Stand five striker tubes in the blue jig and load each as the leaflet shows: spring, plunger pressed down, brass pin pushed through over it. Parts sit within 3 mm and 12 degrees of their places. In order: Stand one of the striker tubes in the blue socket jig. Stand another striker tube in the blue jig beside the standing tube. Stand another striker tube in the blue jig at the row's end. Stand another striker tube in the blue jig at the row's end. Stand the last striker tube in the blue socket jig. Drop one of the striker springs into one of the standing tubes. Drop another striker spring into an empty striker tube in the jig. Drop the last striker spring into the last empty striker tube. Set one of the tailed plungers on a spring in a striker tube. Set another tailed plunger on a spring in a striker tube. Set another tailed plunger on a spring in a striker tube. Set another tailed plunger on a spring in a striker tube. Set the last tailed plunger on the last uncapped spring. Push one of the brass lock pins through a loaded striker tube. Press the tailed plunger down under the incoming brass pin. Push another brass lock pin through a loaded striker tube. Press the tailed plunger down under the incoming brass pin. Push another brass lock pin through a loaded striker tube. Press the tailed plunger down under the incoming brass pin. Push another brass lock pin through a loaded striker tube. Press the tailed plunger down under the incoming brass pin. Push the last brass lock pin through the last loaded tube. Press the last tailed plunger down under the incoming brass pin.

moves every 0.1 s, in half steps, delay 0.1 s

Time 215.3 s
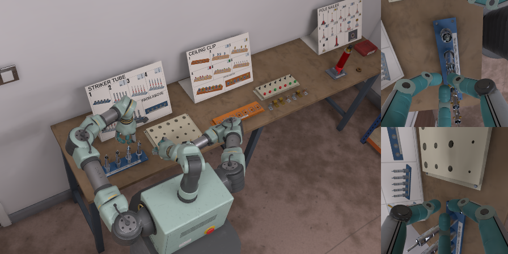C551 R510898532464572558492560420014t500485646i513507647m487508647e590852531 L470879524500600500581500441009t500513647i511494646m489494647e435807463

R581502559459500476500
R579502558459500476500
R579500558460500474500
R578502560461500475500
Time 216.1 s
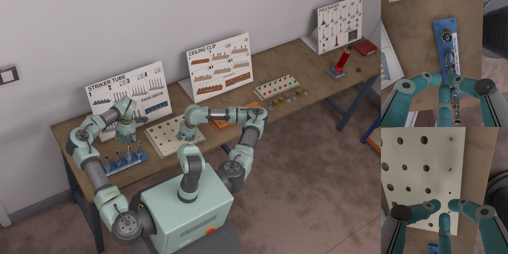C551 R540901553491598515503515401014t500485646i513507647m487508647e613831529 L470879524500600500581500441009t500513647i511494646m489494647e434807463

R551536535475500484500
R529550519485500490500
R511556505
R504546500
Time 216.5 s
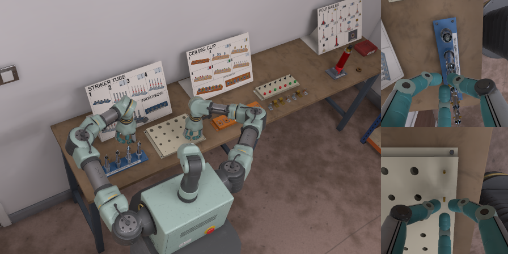C551 R549909559499600500504500400014t500485646i513507647m487508647e611831530 L470879524500600500581500441009t500513647i511494646m489494647e434807463

R499528497
hold
R499500497
hold
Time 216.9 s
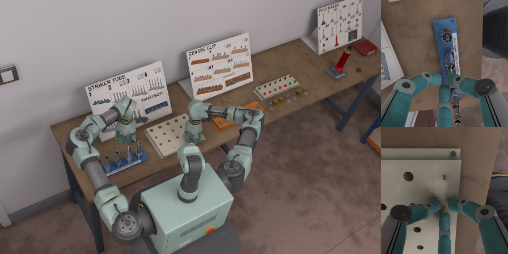C551 R549914559500600500504500400014t500485646i513507647m487508647e610835530 L470879524500600500581500441009t500513647i511494646m489494647e434807463

hold
hold
hold
R498496496 L498496496
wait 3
Rt500504500i497498500m504498500
Ri496498500m504497500
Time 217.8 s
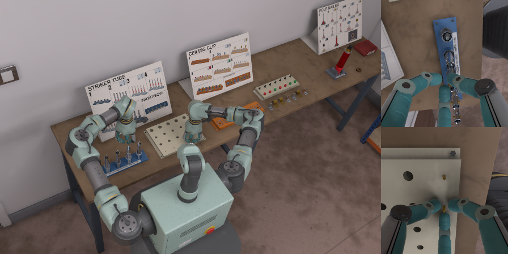C551 R549914559500600500504500400014t500485646i513507647m487508647e610835530 L469879524500600500581500441009t500513647i511494646m489494647e434807463

Rt500505500i496498500m504497500 L500498496
Rt500505500i495497500m505497500
Rt500505500i496497500m505497500
Rt500505500i495497500m505497500
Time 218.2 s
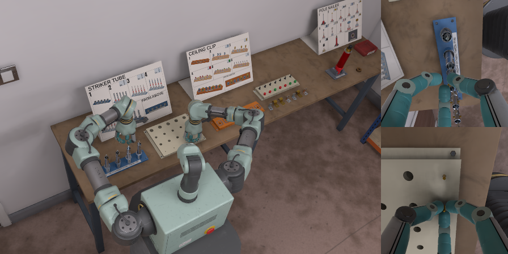C551 R549914559500600500504500400004t500491646i509505647m492505647e610835530 L469879523500600500581500441009t500513647i511494646m489494647e434807463

R499496497t500502499i496498498m504498498
Rt500504497i493496495m506497495
R499496497
R499482497i494497496
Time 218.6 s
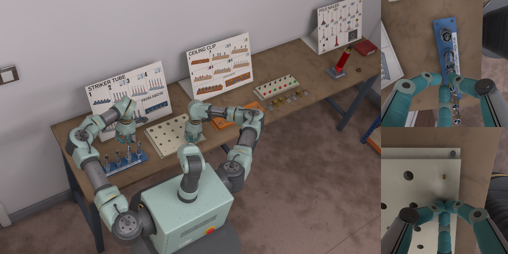C551 R549914559500600500504500400001t500492647i508504648m493504648e610835530 L469879523500600500581500441009t500513647i511494646m489494647e434807463

R499468497i495497497
R497452493502500501500
R490448489505500503500
R473456475513500509500
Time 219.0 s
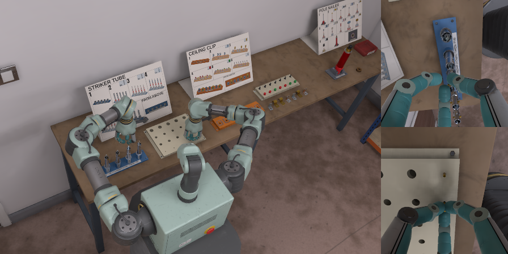C551 R549910559499600500504500400000t500492646i507504647m493504646e611833530 L469879523500600500581500441009t500513647i511494646m489494647e434807463

R454470461525500514500
R438482445533500519500
R429486440538500522500
R426486438539500525500
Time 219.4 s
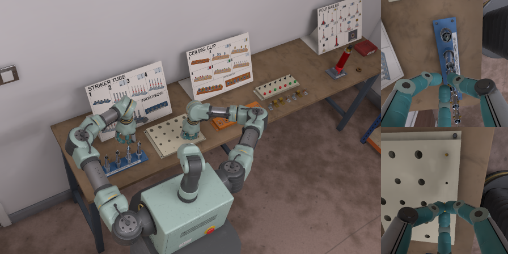C551 R542904554492599513503513401000t500492646i507504647m493504646e613831529 L469879523500600500581500441009t500513647i511494646m489494647e434807463

R424486437539500525500
R424488437539500525500
R424488437539500525500
R426488438539500525500
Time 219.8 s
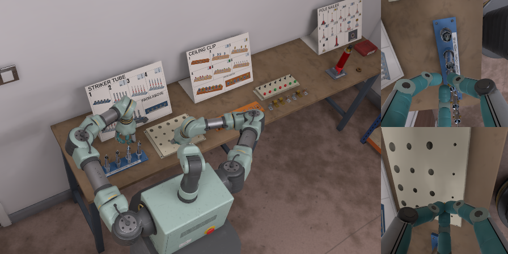C551 R528902544478591536500537407000t500492646i507504647m493504646e610836530 L469879523500600500581500441009t500513647i511494646m489494647e434807463

R428488439539500525500i494497497m505497498
R430488443539500525500
R432488444540500526500e419574493
R435488446540500526500
